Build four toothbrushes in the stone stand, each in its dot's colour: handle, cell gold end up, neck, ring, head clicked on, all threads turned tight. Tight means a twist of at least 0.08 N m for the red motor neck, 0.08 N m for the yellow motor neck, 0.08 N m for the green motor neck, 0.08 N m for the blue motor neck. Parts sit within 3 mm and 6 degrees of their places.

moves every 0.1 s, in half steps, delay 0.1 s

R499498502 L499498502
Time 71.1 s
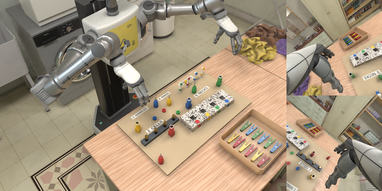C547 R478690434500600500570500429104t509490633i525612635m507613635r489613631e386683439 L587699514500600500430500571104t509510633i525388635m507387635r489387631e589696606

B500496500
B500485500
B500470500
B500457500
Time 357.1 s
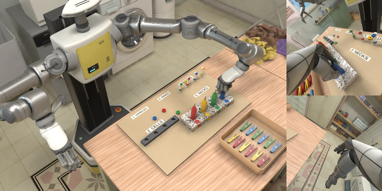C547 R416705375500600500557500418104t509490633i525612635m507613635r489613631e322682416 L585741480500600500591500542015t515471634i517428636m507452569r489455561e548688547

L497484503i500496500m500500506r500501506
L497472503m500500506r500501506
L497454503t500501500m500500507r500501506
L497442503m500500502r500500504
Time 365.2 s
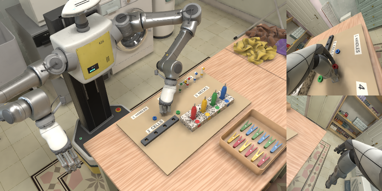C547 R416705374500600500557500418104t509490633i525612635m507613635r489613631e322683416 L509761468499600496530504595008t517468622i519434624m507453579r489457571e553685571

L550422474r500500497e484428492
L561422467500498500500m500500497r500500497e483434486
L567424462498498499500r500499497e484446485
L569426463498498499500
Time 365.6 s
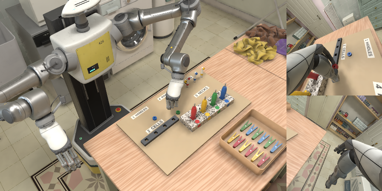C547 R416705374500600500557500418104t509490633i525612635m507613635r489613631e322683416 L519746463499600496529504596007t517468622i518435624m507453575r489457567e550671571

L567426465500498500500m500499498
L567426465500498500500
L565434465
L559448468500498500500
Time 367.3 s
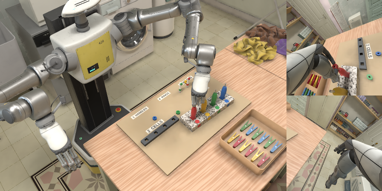C547 R416705375500600500557500418104t509490633i525612635m507613635r489613631e322682416 L544727449499600496527504596008t517468622i518435624m507452572r489456565e547666562

L500508503
L500508503
L500510503
L500512503
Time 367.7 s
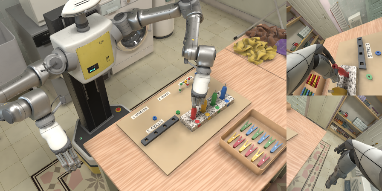C547 R416705375500600500557500418104t509490633i525612635m507613635r489613631e322682416 L544728449499600496527504596008t517468622i518435624m507452572r489456565e548667562

L500512503
L500508503
L499506504
L499506504
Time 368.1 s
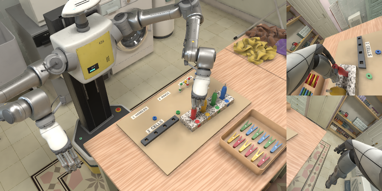C547 R416705374500600500557500418104t509490633i525612635m507613635r489613631e322682416 L544731449499600496527504596008t517468622i518435624m507452572r489456565e548668561

L499508504
L500510503
L500510503
L500508503
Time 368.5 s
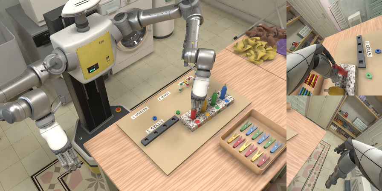C547 R416705375500600500557500418104t509490633i525612635m507613635r489613631e322682416 L544733449499600496527504596008t517468622i518435624m507452572r489456565e548669561

L497504503
hold
hold
hold
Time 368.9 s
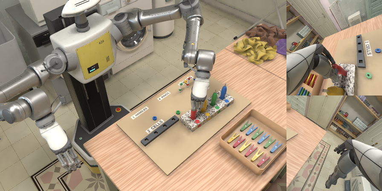C547 R416705375500600500557500418104t509490633i525612635m507613635r489613631e322682416 L544734449499600496527504596008t517468622i518435624m507452572r489456565e548670561

L500500503500498500500t500498499i500502499
Lt500499500i500501500
L500498503500498500500t500501500i500499500
L500498503500498500500t500501500
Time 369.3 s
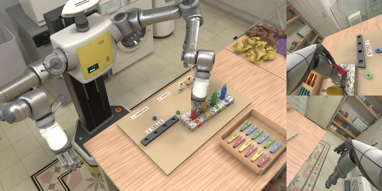C547 R416705374500600500557500418104t509490633i525612635m507613635r489613631e322682416 L544734449499600496526504596008t517468622i518434624m507452572r489456565e548670561

L499498504500496500500t500502500i500499500
Li500499500
L500496503498498499500t499505500i499495499
L500492503498498499500t499505500i499492499m500500504r500501503
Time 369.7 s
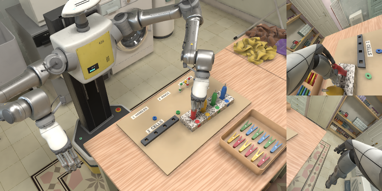C547 R416705374500600500557500418104t509490633i525612635m507613635r489613631e322682416 L544734449499600497524504597011t516470622i518433624m507452572r489456565e548669561

L500482503t499503500m500501506r500501505
L499470504500498500500m500500506e494484498
L496460505500490500500t500499500r500500503
L492460509500476500500m500500502
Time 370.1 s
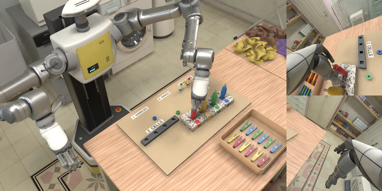C547 R416705375500600500557500418104t509490633i525612635m507613635r489613631e322682416 L544731449499600496523504597018t516474622i517425623m507453578r489457569e548667562

L486472517500454500500
L480486525500434500500
L472496529500420500500
L470500527497414500500
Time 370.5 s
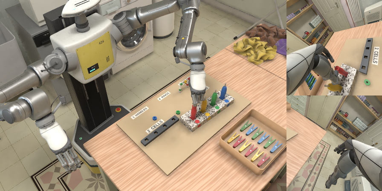C547 R416705375500600500557500418104t509490633i525612635m507613635r489613631e322682416 L541725452501600497493503600018t516473622i517425623m507453580r489457571e544658566

L471506526497412500500
L474514525497412500500e487488453
L473530527500412500500e482488434
L473546527501414498500e480498417
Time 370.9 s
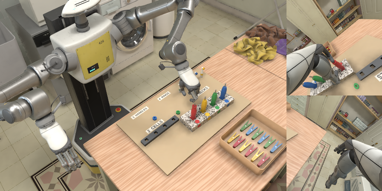C547 R416705375500600500557500418104t509490633i525612635m507613635r489613631e322683416 L536727457502600496436504577018t516473622i517425623m507453580r489457571e543655563

L474570525501418498500e480516404
L475588524501422498500e481532400
L478594524502428501500e483542406
L481584520502436501500e483544416
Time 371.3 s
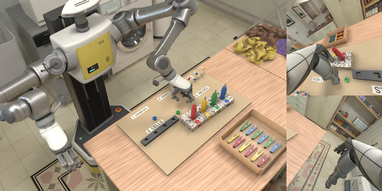C547 R416705374500600500557500418104t509490633i525612635m507613635r489613631e322683416 L530740462505600497404505528018t516473622i517425623m507453580r489457571e539657546

L485564516503454500500
L488542511503472500500
L495520506502486501500
L499506504
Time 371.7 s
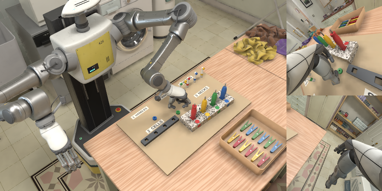C547 R416705374500600500557500418104t509490633i525612635m507613635r489613631e322682416 L527754464505600500400505494018t516473622i517425623m507453580r489457571e537664534

L500500503500500500500
hold
hold
L499506504
L501514506
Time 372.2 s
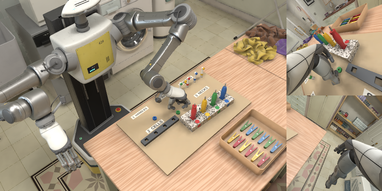C547 R416705375500600500557500418104t509490633i525612635m507613635r489613631e322682416 L527755465505600500400505492018t516473622i517425623m507453580r489457571e537665533

L502524504
L500532503
L499532502
L499524502
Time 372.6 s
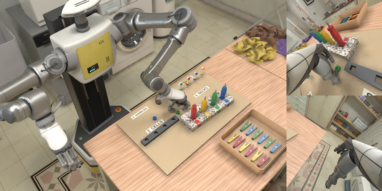C547 R416705375500600500557500418104t509490633i525612635m507613635r489613631e322682416 L527760465505600500400505492018t516473622i517425623m507453580r489457571e537668532

L500516503
L502508504
L502504504
hold
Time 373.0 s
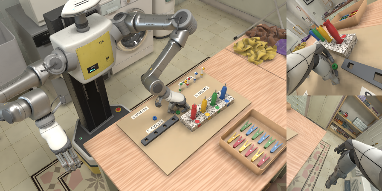C547 R416705375500600500557500418104t509490633i525612635m507613635r489613631e322682416 L527763465505600500400505492017t516473622i517425623m507453580r489457571e538671531

hold
Lt500499501i500501500
L500502503500498500500t501496501i501505500
L502502504501496498500
Li501505500
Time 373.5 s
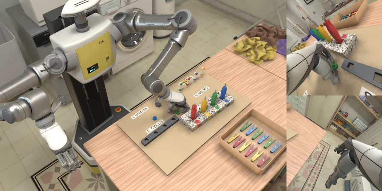C547 R416705375500600500557500418104t509490633i525612635m507613635r489613631e322683416 L527763465504600500400504492015t516472622i518428623m507453580r489457571e538671531

L503504503t501496500i500505500
L503504503500496500500
Li500505500
L503500503t501496500i501505500
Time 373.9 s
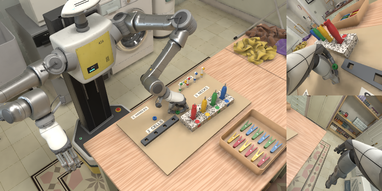C547 R416705375500600500557500418104t509490633i525612635m507613635r489613631e322683416 L527763465505600500401505489011t516471622i518433623m507453580r489457571e537671530

L503488503
L506470502t500501500i500501500e497476507
L523444506t500498499i500502498m500500499r500500499e499462523
L544426510i500503498m500500497r500500497e506456541
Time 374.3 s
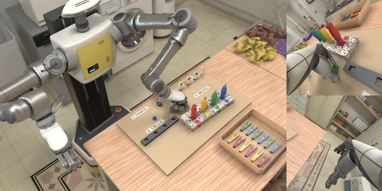C547 R416705374500600500557500418104t509490633i525612635m507613635r489613631e322683416 L528760465505600501401505489009t516470622i519435624m507453580r489457571e537669531

L565418512t500496500m500500496e509460549
L578420512500502500500r500500497e511464556
L581420512m500500497r500499497e510468554
L581420512498502499500t500497499m500500497e507470552
